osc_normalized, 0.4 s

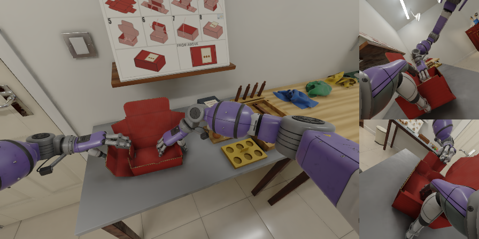R 517 -88 16, 2 1 -100, 6 100 1, 96, tips 15 -12 123, 21 106 124, 4 95 125, -13 107 121. L 522 126 87, -2 -61 -79, -6 79 -61, 90, tips 15 -1 126, 23 -105 125, 7 -106 125, -10 -40 66. Base. Head -15 42. Camera 161 -22 530, 72 -19 -67, -26 -97 0

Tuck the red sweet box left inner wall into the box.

[0.001, 0.000, -0.004, 0.000, 0.000, 0.000, -1.00, 0.000, 0.000, 0.000, 0.000, 0.000, 0.000, -0.002, 0.003, -0.005, 0.000, 0.000, 0.000, 0.001, -0.164, 0.140, -0.089, -0.002, 0.001, -0.93, -0.003, 0.071, -0.015, 0.000, 0.000, 0.000, 0.000, 0.000, 0.000, 0.000, 0.000, 0.000, 0.000, 0.000, 0.002, 0.000, 0.000]
